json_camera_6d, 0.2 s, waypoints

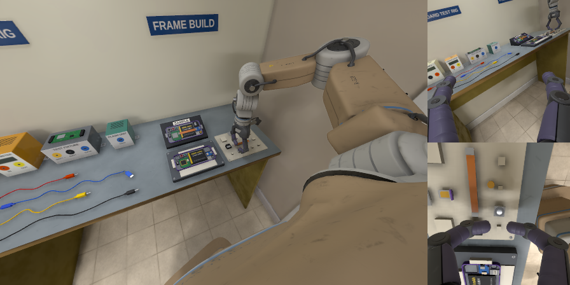R 108 24 640, 0 70 72, 37 67 -65, 21, tips 0 -19 130, 0 18 131. L -475 426 73, 12 -66 74, 96 28 9, 126, tips 0 75 146, 0 -74 147. Base. Head -37 45. Camera 1331, 0 -70 -71
{"right": {"position": [0.108, 0.024, 0.640], "rotation": [0.928, -0.267, 0.261, 0.373, 0.666, -0.646], "gripper": 0.021, "thumb": [0.000, -0.019, 0.130], "index": [0.000, 0.018, 0.131]}, "left": {"position": [-0.475, 0.426, 0.073], "rotation": [0.262, -0.701, -0.664, 0.957, 0.277, 0.086], "gripper": 0.126, "thumb": [0.000, 0.075, 0.146], "index": [0.000, -0.074, 0.147]}, "base": [0.000, 0.000, 0.000], "head": [-0.647, 0.794]}

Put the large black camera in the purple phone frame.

{"right": {"position": [0.119, 0.027, 0.647], "rotation": [0.928, -0.270, 0.258, 0.373, 0.665, -0.646], "gripper": 0.021, "thumb": [0.000, -0.019, 0.130], "index": [0.000, 0.018, 0.131]}, "left": {"position": [-0.475, 0.426, 0.073], "rotation": [0.263, -0.700, -0.663, 0.957, 0.277, 0.087], "gripper": 0.126, "thumb": [0.000, 0.075, 0.146], "index": [0.000, -0.074, 0.147]}, "base": [0.000, 0.000, 0.000], "head": [-0.645, 0.794]}
